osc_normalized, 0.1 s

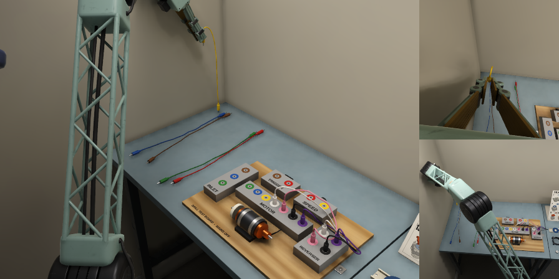R 683 -776 369, -1 -51 -86, -100 2 0, 11. Camera -551 133 897, 67 -51 -55, -62 -78 -4

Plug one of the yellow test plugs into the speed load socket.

[-0.038, -0.014, 0.092, -0.008, -0.004, -0.028, 1.00]
